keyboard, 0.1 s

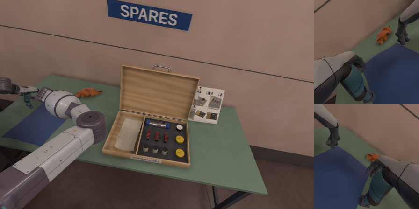R -581 851 794, 0 100 0, 7 0 100, 81, tips 21 7 153, 30 109 155, 6 109 155. L -796 851 830, 0 100 -1, -20 -1 -98, 81, tips 21 -7 153, 30 -108 155, 6 -109 154. Base. Camera 928, 9 67 74, 99 -13 0

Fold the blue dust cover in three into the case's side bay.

R> a1 f13 w1 q1 L> a1 f13
